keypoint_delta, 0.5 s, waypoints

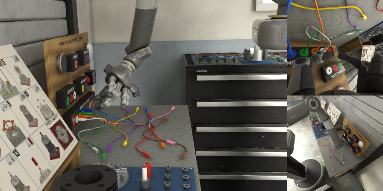R -163 310 1081, -50 62 -61, 53 -33 -78, 16, tips 0 -21 158, 30 124 158, 0 18 160, -30 124 157. Base. Camera 411, -1 24 97, 100 3 0

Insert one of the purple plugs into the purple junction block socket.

R469500426598514455614518487t500500500i500502498m500500500r500501499 B500500500
